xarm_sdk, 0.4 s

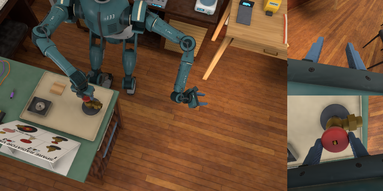R 535 -6 965, 1 -1 -100, 13 99 -1, 56. L 388 676 856, -27 86 -44, 95 30 0, 50. Base. Camera 984 355 2121, -40 -4 -91, -16 99 3
right.set_servo_cartesian([535.3, -5.9, 965.2, -179.5, 0.4, 172.4])
right.set_gripper_position(436)
left.set_servo_cartesian([388.4, 676.1, 856.0, 179.5, -63.7, 107.8])
left.set_gripper_position(387)
base.move(0.0, 0.0, 0.0)

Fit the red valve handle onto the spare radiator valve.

right.set_servo_cartesian([535.4, -6.2, 958.8, -179.5, 0.4, 172.4])
right.set_gripper_position(368)
left.set_servo_cartesian([388.6, 676.3, 855.6, 179.6, -63.7, 107.7])
base.move(-0.1, 0.1, 0.0)
